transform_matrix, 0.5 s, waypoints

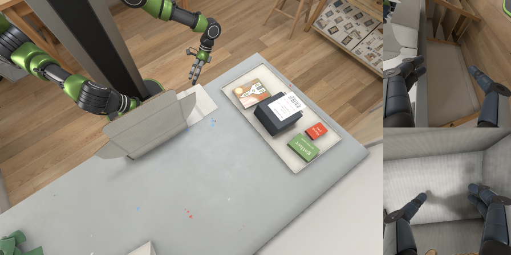R 437 -41 813, 23 -6 -97, -7 -100 5, 79, tips 0 -48 146, 12 47 147, -12 48 147. L 319 283 730, 47 -81 -35, -31 22 -92, 84, tips 0 51 145, 12 -51 146, -12 -49 146. Base. Camera 799 -14 1497, -34 17 -92, 58 81 -6
right matrix: 0.970 -0.068 0.232 0.437 -0.055 -0.997 -0.060 -0.041 0.235 0.045 -0.971 0.813; gripper: 0.079; thumb: 0.000 -0.048 0.146; index: 0.012 0.047 0.147; middle: -0.012 0.048 0.147
left matrix: -0.825 -0.312 0.472 0.319 -0.546 0.221 -0.808 0.283 0.148 -0.924 -0.353 0.730; gripper: 0.084; thumb: 0.000 0.051 0.145; index: 0.012 -0.051 0.146; middle: -0.012 -0.049 0.146
base: 0.000 0.000 0.000

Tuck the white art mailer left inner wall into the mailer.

right matrix: 0.969 -0.068 0.236 0.436 -0.055 -0.997 -0.059 -0.042 0.239 0.044 -0.970 0.809; thumb: 0.000 -0.048 0.145; index: 0.012 0.048 0.147
left matrix: -0.913 -0.157 0.377 0.315 -0.409 0.343 -0.846 0.285 0.003 -0.926 -0.377 0.717; gripper: 0.077; thumb: 0.000 0.048 0.145; index: 0.012 -0.046 0.146; middle: -0.012 -0.046 0.146
